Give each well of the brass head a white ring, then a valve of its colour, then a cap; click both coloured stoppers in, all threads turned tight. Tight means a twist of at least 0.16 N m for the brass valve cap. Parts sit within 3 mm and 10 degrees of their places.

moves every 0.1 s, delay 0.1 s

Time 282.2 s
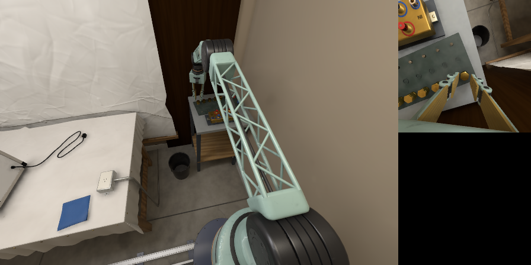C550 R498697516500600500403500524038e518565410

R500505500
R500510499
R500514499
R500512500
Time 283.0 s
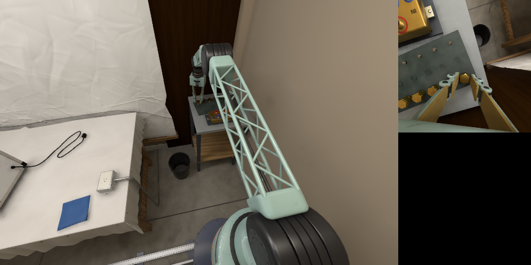C550 R498704516500600500403500524029e518570410

hold
hold
hold
R500500500500500500490
hold
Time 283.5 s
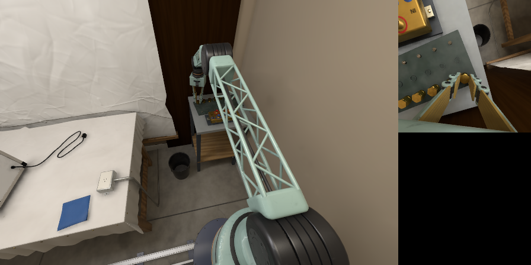C550 R498703516500600500403500524028e518569410

hold
R500492500500493500500
R501484500500485500500
R502475498500483500500
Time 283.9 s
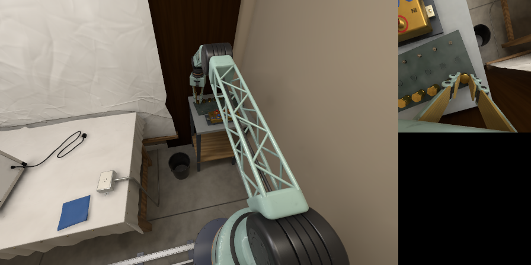C550 R498702516500600500401500517028e518567410

R504473495500483500500
R512475483499483500500
R521482471499483500500
R528488463499483500500
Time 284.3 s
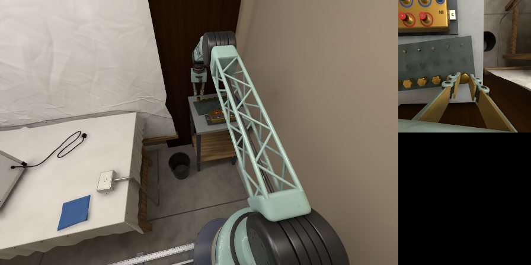C550 R502692511500600501400500490028e521550406

R530490460499483499500
R529493460498483499500
R529494460497483499500
R530494460497483499500
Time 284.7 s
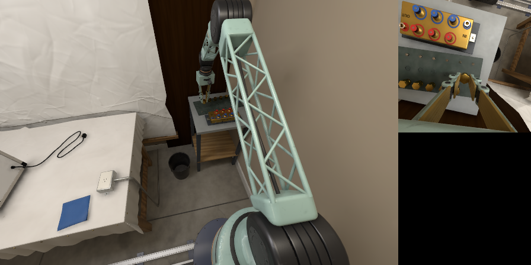C550 R514688494499600503406500465028e528529399

R530494460497483499500
R530494460498483499500
R529494461498483499500
R528494462497483499500
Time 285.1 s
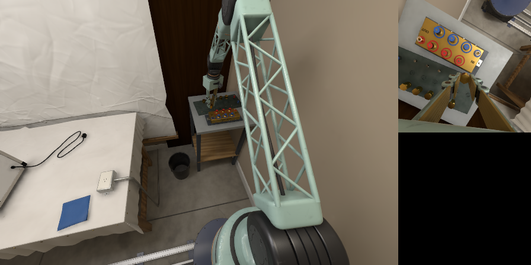C550 R527686476499600503419501442028e536514391

R527496464497483499500
R523500470498483499500
R517502478498483499500
R509506489498486499500
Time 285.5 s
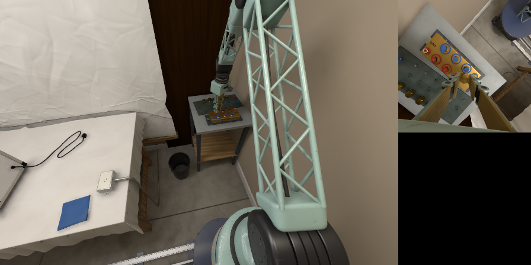C550 R537684462499600502437501423028e542507387

R503509496498490499500
hold
R499502501
hold
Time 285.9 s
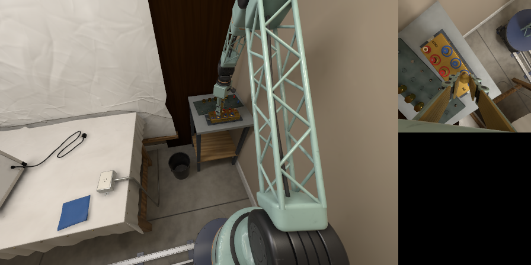C550 R539687460500600500446500416028e542509388

R500500500
R500500500
R500503500
R500508500
